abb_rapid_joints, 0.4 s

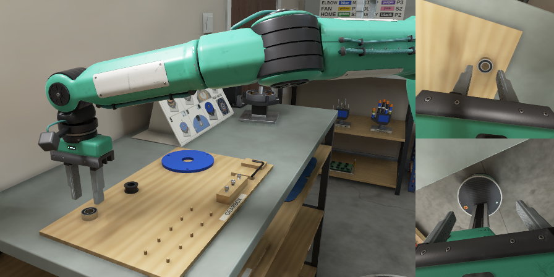R joints 142 42 -100 125 -44 89 -100, 347 -137 377, 0 1 -100, 0 -100 -1, 110. L joints 99 69 -118 49 -74 78 -95, 560 773 60, -1 0 -100, 96 29 -1, 43. Torso joints 619. Base. Camera -23 1126 403, 59 -74 -33, -78 -62 0
T_ROB_R: MoveAbsJ [142.2,42.0,-100.0,125.3,-44.0,89.3,-100.3], vmax, fine, tool0;
T_ROB_R: g_MoveTo 110.0;
T_ROB_L: MoveAbsJ [99.4,68.8,-118.5,49.2,-74.4,77.7,-95.4], vmax, fine, tool0;
T_ROB_L: g_MoveTo 42.9;
Set_torso [619.0];
Set_base [0.0,0.0,0.0];

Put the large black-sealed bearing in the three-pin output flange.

T_ROB_L: MoveAbsJ [97.9,68.6,-118.3,48.4,-73.9,76.6,-96.0], vmax, fine, tool0;
